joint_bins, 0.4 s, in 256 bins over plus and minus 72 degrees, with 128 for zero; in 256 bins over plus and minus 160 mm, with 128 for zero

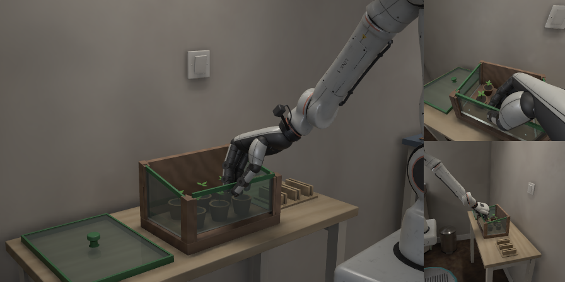R joints 12 5 135 81 34 -88, 565 59 139, 6 48 -87, 100 -4 5, 1, tips 21 54 176, 31 77 178, 5 77 178, -18 75 173, -38 74 154. Torso joints 481. Base. Camera -300 971 575, 70 -67 -24, -69 -72 0

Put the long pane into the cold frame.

128 130 129 133 128 123 4 129 117 131 129 136 131 128 130 128 128 130 128 128 128 128 128 128 128 128
